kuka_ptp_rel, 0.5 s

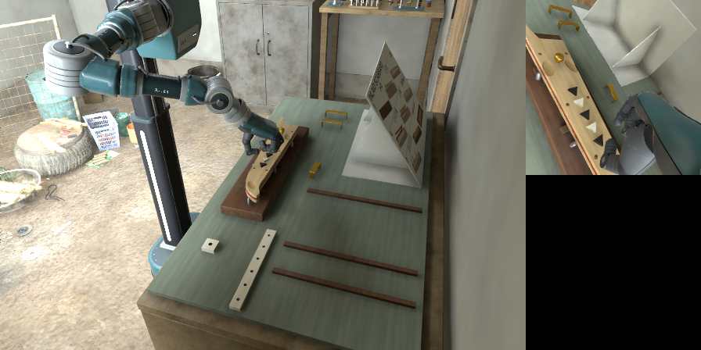R joints 103 83 -120 114 85 -37 -2, 473 -295 107, -1 0 -100, 84 53 -1, 11, tips 18 28 106, 17 66 108, 6 43 74, -10 40 66, -21 39 60. Torso joints 795. Base. Camera 810 -1137 700, -31 75 -59, 94 35 -4

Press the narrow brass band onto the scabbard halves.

PTP_REL {A1 -0.05, A2 0.06, A3 0.03, A4 -0.03, A5 0.07, A6 0.01, A7 -0.13}
GRIP(54.0)
SET_thumb({thumb_x -0.4, thumb_y -32.1, thumb_z 18.2})
SET_index({index_x -2.8, index_y 35.1, index_z 16.9})
